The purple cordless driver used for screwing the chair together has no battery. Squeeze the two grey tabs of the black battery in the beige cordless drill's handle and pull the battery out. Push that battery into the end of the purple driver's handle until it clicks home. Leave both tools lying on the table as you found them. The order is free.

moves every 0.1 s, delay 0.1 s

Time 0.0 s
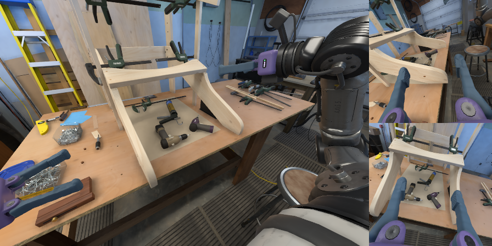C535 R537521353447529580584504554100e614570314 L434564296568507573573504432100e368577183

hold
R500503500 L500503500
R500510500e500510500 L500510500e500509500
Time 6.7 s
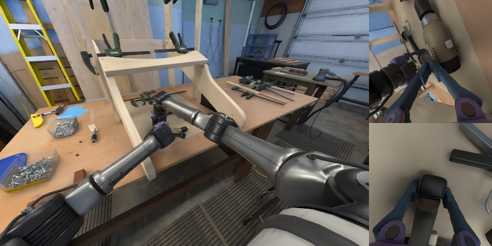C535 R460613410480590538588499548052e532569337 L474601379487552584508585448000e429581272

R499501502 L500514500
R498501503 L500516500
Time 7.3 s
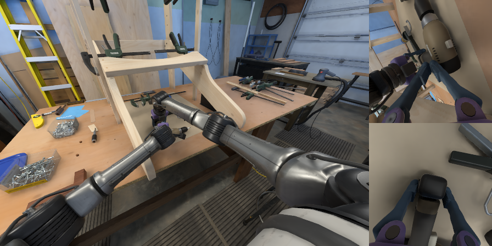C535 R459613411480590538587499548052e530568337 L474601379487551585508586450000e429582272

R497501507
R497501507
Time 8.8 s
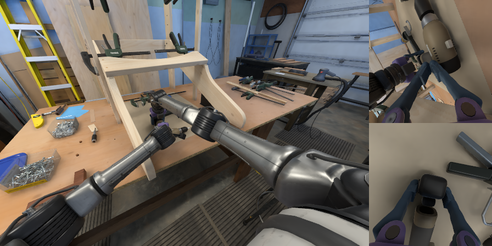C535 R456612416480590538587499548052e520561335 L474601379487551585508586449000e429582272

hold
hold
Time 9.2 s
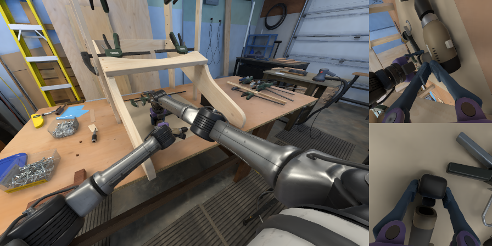C535 R456611416480590538587499548052e520560335 L474601379487552584508585448000e429581272

R502465500500501500500 L499480494
R505460498500504500500 L500470487e489491502
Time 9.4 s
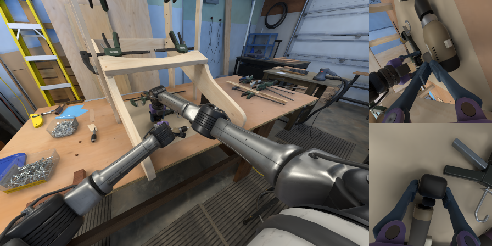C535 R456606416480590537588500548052e520559334 L474598378487553584508585447000e429581271

R518468499500512501500 L499472480e485494500
R531481499501520501500 L498477475e484499497
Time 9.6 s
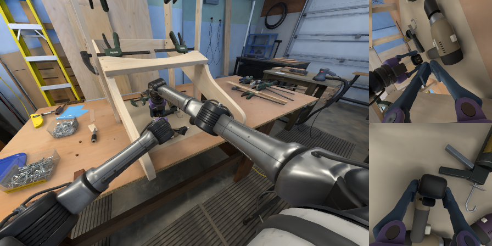C535 R458597416481590539590500544052e523556337 L474591375487553584508585448000e427579272

R539492498501524500500 L497479474
R539496497501525500500 L496479473
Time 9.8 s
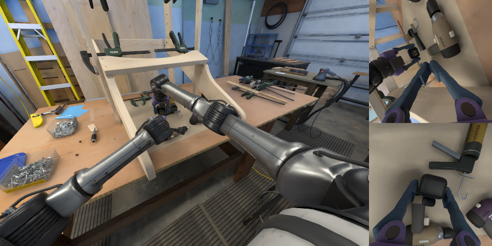C535 R468593415490590543597500523052e533559340 L473585367487553584508585448000e421579271

R539499497501526500500e522511503 L493480472
R540499497500526500500 L492481473
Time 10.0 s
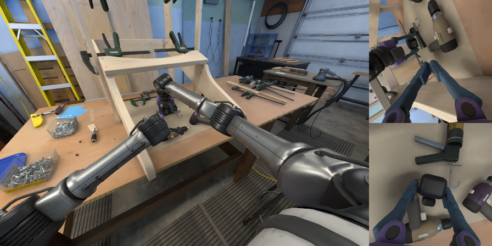C535 R477593415498589545600500504052e539562341 L472581361487553584508585448000e418580270

R541500497500526499500e520502503 L490481473
R540501497501526499500e522496504 L488481472
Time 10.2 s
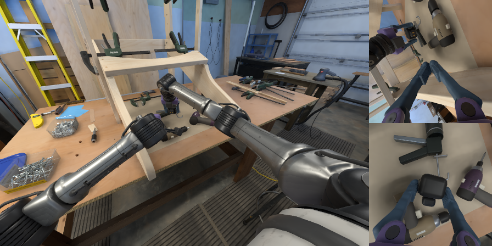C535 R486593414507589545599500484052e544562341 L470577355487553584508585448000e415580268

R539502497501526499500e522491504 L487481473
R539502496501526499500e520489504 L488482473
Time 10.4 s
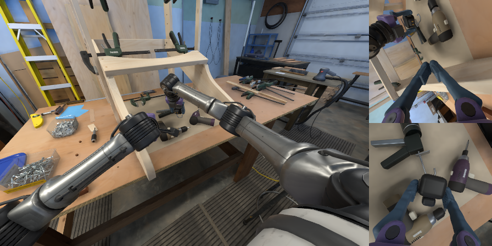C535 R492593413514589544595500470052e546561342 L467573350487553584508585448000e413579268

R540502496501526499500e518491503 L489483475
R540502496501526499500e516493502 L490485477
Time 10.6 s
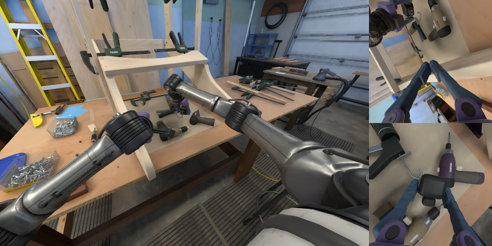C535 R503594412525588540585500447052e553558343 L464568343487553584508585448000e409579266

R539502496500526499500e514493501 L491486481
R538503495500525499500e513493501 L493490485
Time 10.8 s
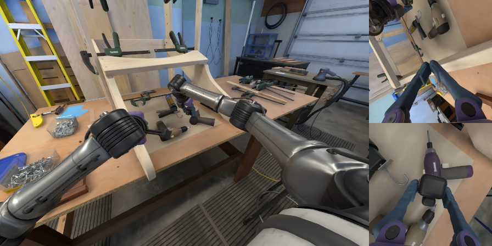C535 R510594412531588537576500435052e555557343 L463566340487553584508585448000e408578266

R539504496501525499500e514496500 L496494491
R539504496501526499500e512496500
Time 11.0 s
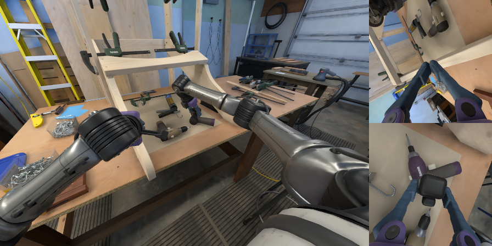C535 R521595410540587528558500418052e560556343 L461564336487553584508585448000e406578265

R538505495500526499500e511495500
R538505495500525498500e509498500
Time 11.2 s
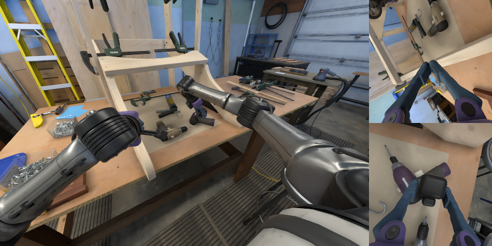C535 R527596410544587522544500410052e561556343 L461564336487553584508585448000e406578265

R538505495500525498500e508502499
R538506495500525498500e508501499
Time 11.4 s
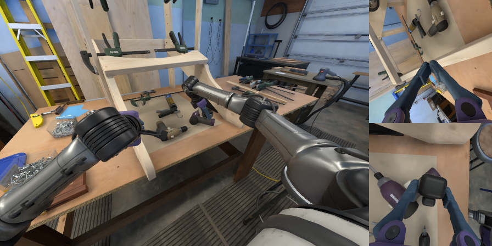C535 R538597408550586511521500402052e564555343 L461564336487553584508585448000e406578265

R535507495500524499500e508496500
R533506496500522499500e507496500
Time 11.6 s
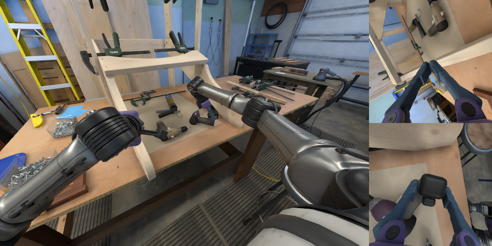C535 R544599407551586503507499400052e565555343 L461564336487553584508585447000e406578265

R529505496500520499500e505500499
R525505496500517499500e504502499
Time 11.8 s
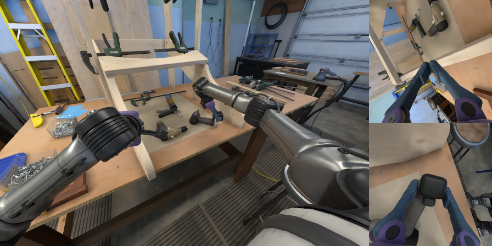C535 R551600407552586495490500400052e567554343 L461564336487553584508585447000e406578265

R522505497500515499500e502500500
R518503498500512499500
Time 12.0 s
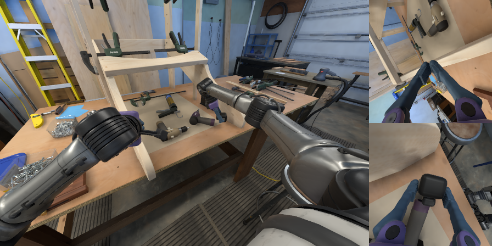C535 R558602406551585486475499403052e568555342 L461564336487553584508585447000e406578265

R510501499500507499500
hold
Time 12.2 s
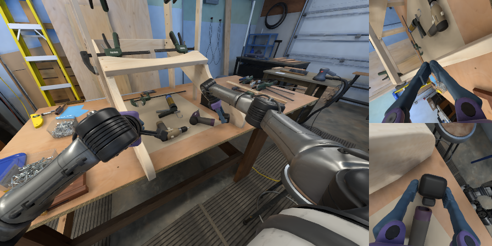C535 R561602405550585483469500405052e568555342 L461564336487553584508585447000e406578265

hold
hold
hold
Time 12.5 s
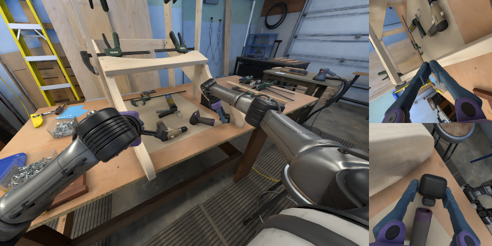C535 R561602405550585483469500405052e568555343 L461564336487553584508585447000e406578265

R499499499
R499498498
R500498499
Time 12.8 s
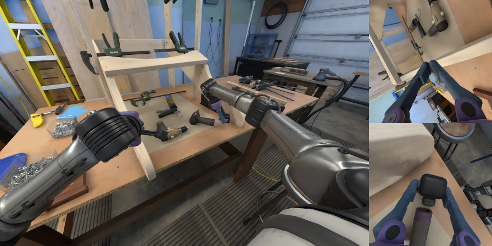C535 R560602405550585483469500405052e569555342 L461564336487553584508585447000e406578265

hold
hold
